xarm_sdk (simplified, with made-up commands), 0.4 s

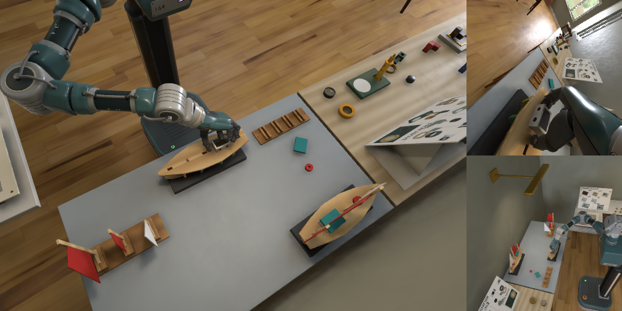R 541 -70 108, 37 -1 -93, 6 100 1, 62, tips 15 7 124, 23 83 125, 7 84 126, -10 41 59, -22 41 53. Base. Camera 874 -294 825, -34 29 -89, 55 83 6
arm.set_servo_cartesian([541.1, -69.6, 108.5, 179.3, 21.9, 176.1])
arm.set_gripper_position(545)
arm.move_thumb(15.0, 7.2, 124.4)
arm.move_index(23.0, 83.2, 125.4)
arm.move_middle(6.7, 84.3, 125.6)
arm.move_ring(-9.9, 41.0, 59.0)
arm.move_little(-22.0, 40.6, 52.9)
base.move(0.0, 0.0, 0.0)

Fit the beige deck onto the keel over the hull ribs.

arm.set_servo_cartesian([540.6, -69.8, 106.7, 179.5, 21.8, 176.1])
arm.set_gripper_position(669)
arm.move_thumb(15.1, 3.7, 124.3)
arm.move_index(23.7, 99.7, 124.3)
arm.move_middle(6.7, 89.5, 125.5)
arm.move_ring(-9.9, 40.0, 64.0)
arm.move_little(-21.0, 39.6, 57.9)
base.move(0.0, -0.1, 0.0)
